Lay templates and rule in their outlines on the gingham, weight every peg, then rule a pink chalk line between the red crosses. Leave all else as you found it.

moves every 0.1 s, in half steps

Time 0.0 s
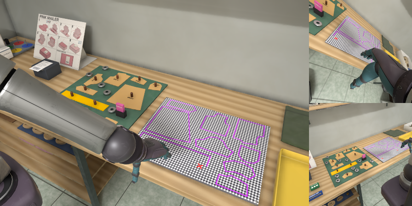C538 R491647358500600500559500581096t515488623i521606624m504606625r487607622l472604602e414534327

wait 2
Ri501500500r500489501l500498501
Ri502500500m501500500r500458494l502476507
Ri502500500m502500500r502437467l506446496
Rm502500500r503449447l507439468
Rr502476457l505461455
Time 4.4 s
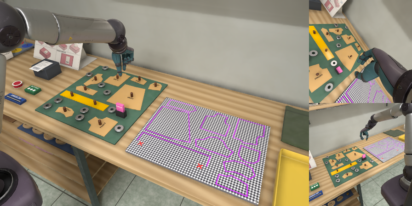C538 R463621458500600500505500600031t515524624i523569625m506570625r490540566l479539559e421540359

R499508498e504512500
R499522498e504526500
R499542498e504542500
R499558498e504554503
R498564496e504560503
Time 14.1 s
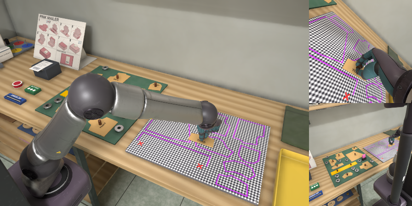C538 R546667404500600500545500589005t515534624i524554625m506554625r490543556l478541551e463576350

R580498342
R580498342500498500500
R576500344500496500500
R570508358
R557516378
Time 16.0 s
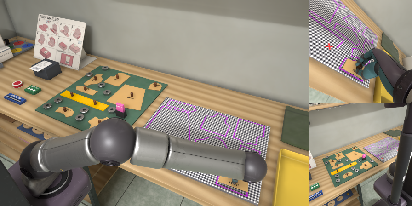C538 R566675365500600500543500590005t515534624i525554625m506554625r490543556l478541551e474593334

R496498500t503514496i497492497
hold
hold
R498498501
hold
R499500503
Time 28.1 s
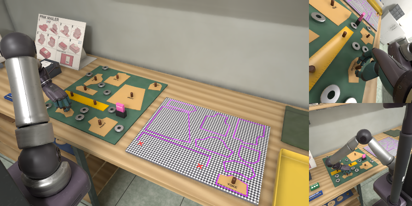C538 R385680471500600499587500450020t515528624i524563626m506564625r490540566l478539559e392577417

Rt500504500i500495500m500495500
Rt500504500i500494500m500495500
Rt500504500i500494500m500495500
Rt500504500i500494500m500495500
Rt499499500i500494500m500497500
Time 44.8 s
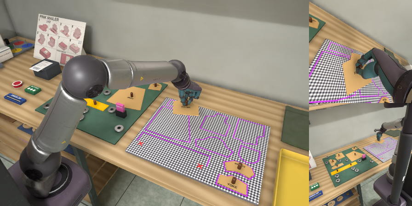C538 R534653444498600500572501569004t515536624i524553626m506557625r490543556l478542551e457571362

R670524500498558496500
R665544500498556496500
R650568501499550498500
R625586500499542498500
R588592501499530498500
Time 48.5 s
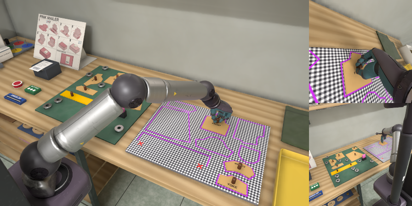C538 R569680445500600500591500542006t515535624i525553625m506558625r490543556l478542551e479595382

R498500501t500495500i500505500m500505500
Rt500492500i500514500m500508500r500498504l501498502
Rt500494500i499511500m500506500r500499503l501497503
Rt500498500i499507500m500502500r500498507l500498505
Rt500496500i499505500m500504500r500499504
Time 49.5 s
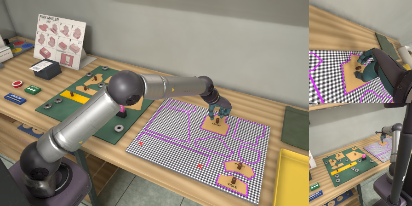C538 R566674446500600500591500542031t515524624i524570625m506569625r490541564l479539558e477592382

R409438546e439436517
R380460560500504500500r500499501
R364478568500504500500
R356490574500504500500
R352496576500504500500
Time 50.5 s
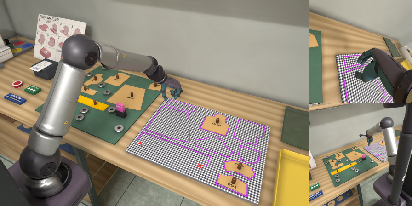C538 R513667474500600500593500537031t515524624i524570625m506569625r490540566l478539559e446572398

R351500574500506500500
R351500577500504500500
R352498576500504500500
R352498576500504500500
R357500571500504500500
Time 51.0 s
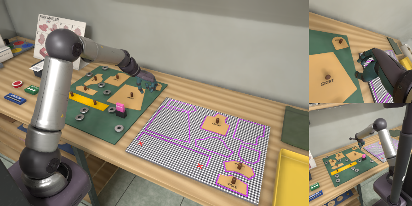C538 R484668490501600500594500534031t515524624i524570625m506569625r490540566l478539559e432571406

R373504563500504500500
R394510553e469514536
R428520536
R456530520
R479528508
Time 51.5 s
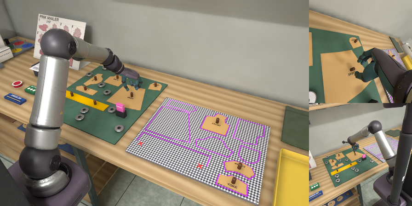C538 R467671499501600500595499532031t515524624i524570625m506569625r490540566l478539559e425573412

R492522502
hold
hold
hold
R501500497
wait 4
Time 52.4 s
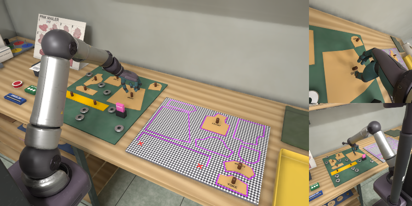C538 R467673499501600500595500533031t515524624i524570625m506569625r490540566l478539559e425574414

R503498496
hold
hold
R501502497
R501506497
R500518500
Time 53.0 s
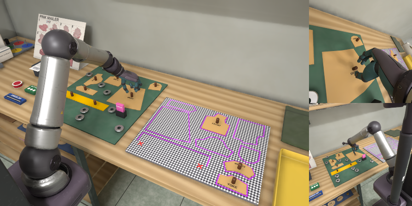C538 R467674499501600500595500533031t515524624i524570625m506569625r490540566l478539559e425574414

R500528500t500504500i500495500m500496500
R500534500
R499534498t500504500i500495500m500496500
R499526498t500504500i500495500m500496500
R499516498i500495500m500496500
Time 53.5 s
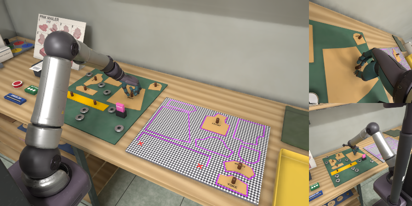C538 R467680499500600500595500533019t515529624i524563625m506564625r490540566l478539559e425577417

Rt500504500i500495500m500496500
R501502497t500504500i500495500m500496500
Rt500504500i500495500m500496500
Rt500504500i500495500m500496500
Rt500504500i500494500m500495500
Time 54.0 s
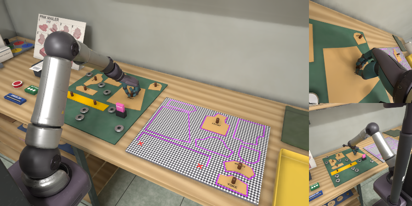C538 R467681499501600500595500533008t515534624i524556626m506558625r490540566l478539559e425577417

Rt500499500i500500499m500495500
Rt500503499i499498499m500499499
Rt501509497i499496498m500498498r500500499l500500499
R501498497t501513496i499494498m500498498r500500497l501500497
R501490497t501511497m500496498
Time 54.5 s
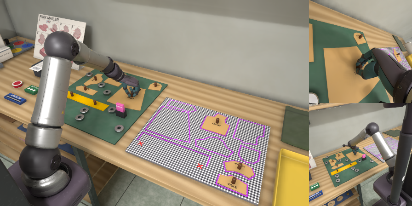C538 R467681499501600500595500533006t515535624i524554625m506557625r490540564l479539557e425577417

R504476496r500500497l501501497
R513450487r500500497l501501497
R526424471
R550404448m499495498r500500497l500500498
R573394423t502511496i498494498l500500498
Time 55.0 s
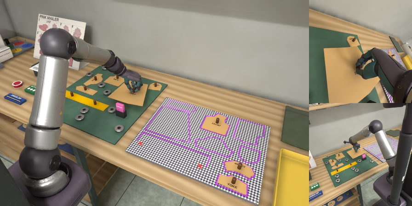C538 R471669494501600500595499533005t515535624i524554625m506557625r490540560l479540554e426572411

R593396404t502513496m499494497r500501497l500500498
R607404391l500501498
R612428384501498502500i498493498m500494497e521464407
R615454380r499501499e522474418
R616480379l500501499e524482432
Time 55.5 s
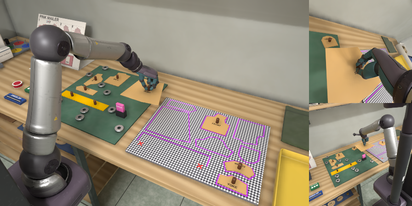C538 R492654473500600500594500533005t515536624i524554626m506557625r490541557l479541551e429564393

R616500379
R615524380r500501499
R612548384
R598570397
R581584415
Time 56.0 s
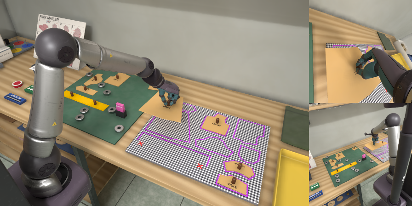C538 R514662451499600500594500534005t515536624i524554626m506557625r490542556l478542551e435563385

R555586439500498500500
R532578462
R515556481
R504534491
R501516497
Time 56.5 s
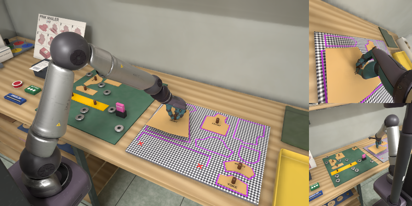C538 R520674445499600500594501534005t515536624i524554626m506557625r490542556l478542551e442567388

R499506498
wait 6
R497498499
hold
Rt501513495r500501500
hold
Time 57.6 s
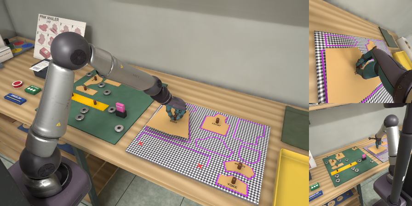C538 R520675445500600500594500534005t515536624i524554626m506557625r490542556l478542551e442567389

hold
R500502500500498500500
R500508500500494500500
R500518500500490500500
R500526500500490500500
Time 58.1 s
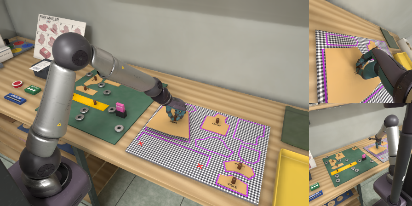C538 R520677445500600500593500537005t515536624i524554626m506557625r490543556l478542551e443568389

R499526498500492500500
R500520500
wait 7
R499502498
hold
hold
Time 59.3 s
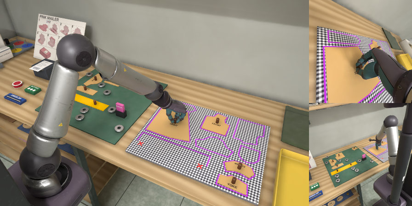C538 R520680446500600500592500540005t514535624i524554625m506557624r490543556l478542551e445569390

Rt500510497i499495498m500496498
Rt500503499i500498499m500498499
Rt500499500i500501500m500501500
Rt500497500i500503500m500503500
Rt500495500i499505500m500505500
Rt500491500i501514500m500509500r500499502l500499504
Rt501495500i500514499m500507500r500498506l500499503
Rm500504501r500499504l501498506
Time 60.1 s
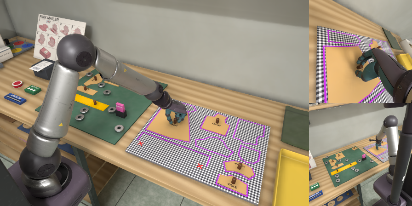C538 R520680446499600500592501540024t514527624i524566625m506565625r490542559l478541553e445569391

Rt500497501i499506500m500504501l500500503
R497490499i500501501r500500502l500500503
R494476501502498499500t500497500l500500502
R481450507502490499500r500500502
R462430519500480500500i500499500r500500502
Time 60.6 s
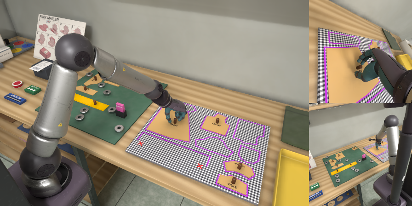C538 R519678446500600500591500541031t515524624i524570626m506569626r490541563l478540558e444568388

R430430539500462500500r500500502l500500501
R401442556500446500500r500500502
R375464571500432500500e496486444
R359480581500424500500r500499501e512496452
R352492585500420500500r500499501l501499501e528506462
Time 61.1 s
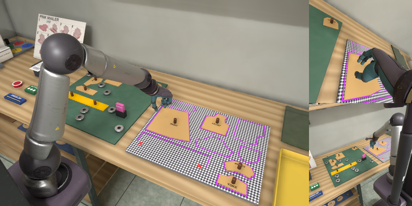C538 R500668457500600500571500570031t515524624i524570626m506569626r490541565l478540559e442564377

R349496587500418500500e542514472
R347498588502416499500e555524481
R347498588503416501500
R347498588503416501500
R347498588501418502500
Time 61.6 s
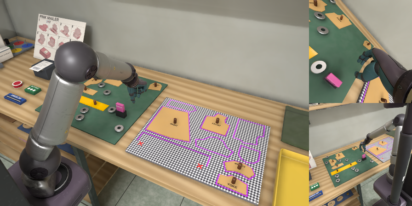C538 R471668475501600499523501597031t515524624i524570626m506569626r490540566l479539560e451568375

R347496588501418502500
R346498586501418502500
R346498586501416502500
R346498586503416501500
R347498588501418502500e548600615
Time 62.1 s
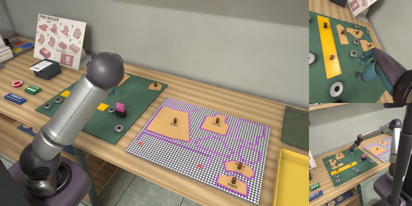C538 R441667492501600499466501594031t515524624i524570626m506569626r490540566l479539560e465581387

R349498587501418502500
R351500586501418502500
R353500582501420502500
R365504574500428500500
R385510562502438499500
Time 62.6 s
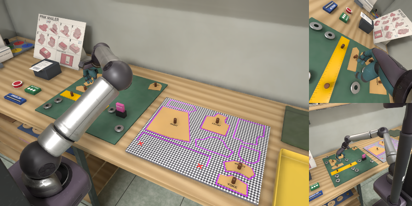C538 R412667510500600500422501563031t515524624i524570626m506569626r490540566l479539560e466601413

R417520544502456499500
R448530526501472502500
R475528512
R491522504
R497512499
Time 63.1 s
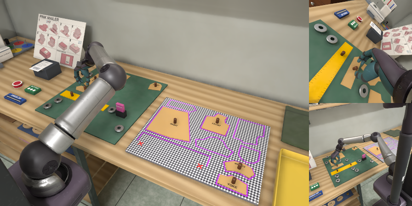C538 R401672516500600500411500545031t515524624i524570626m506569626r490540566l479539560e460610425

hold
R501502497
hold
hold
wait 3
R503496496
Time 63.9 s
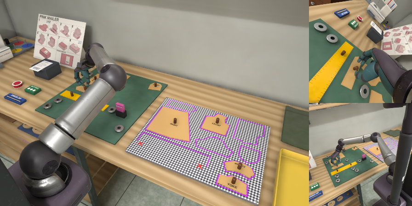C538 R401673516500600500411500545031t515524624i524570626m506569626r490540566l479539560e460610425

hold
hold
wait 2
R500500500
R500506500
R501518502
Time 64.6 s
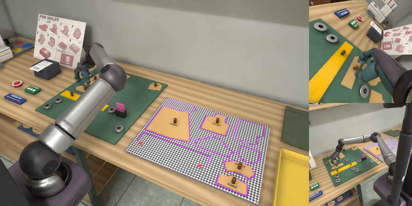C538 R401674516500600500411500545031t515524624i524570626m506569626r490540566l479539560e460611425

R499528503t500504501i500494500m500494500e504522507
R499536503e503524510
R500534500t500505500i500494500m500494500e504524509
R501528497t500506500i500494500m500494500
R501516497t500506500i500494500m500494500
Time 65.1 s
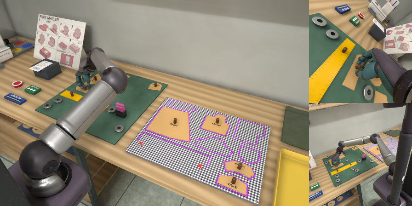C538 R401680517500600500411500545016t515530625i524562626m506561626r490540566l479539560e461614427

R501508497502500499500t500505500i500494500m500494500
Rt500506500i500494500m500494500
Rt500506500i500494500m500494500
Rt500502499i500496499m500499499
Rt501507497i499496498m500497497l500500499
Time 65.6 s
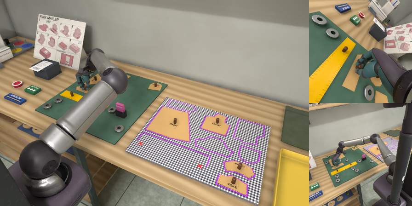C538 R401681517500600500411500545007t515534625i525555626m506556626r490540566l479539560e461615427

Rt501513495i498495497m500495496r500500497l500500497
Rt502516494i498494497m500493497l501500497
Rt502515495i498493497r500500497
R499496498r500500497l501501497
R501488497t501513496i498492497
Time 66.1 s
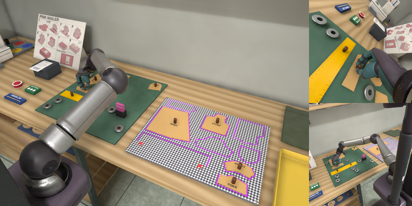C538 R401681517500600500411500545005t515536624i524556625m507555625r490540562l479539555e461615427

R503476496500502500500r500500497l500500498
R515452495500510500500r500500497l500500498
R530430489500520500500
R558426482500538500500
R582434472500556500500r500501498l500501498
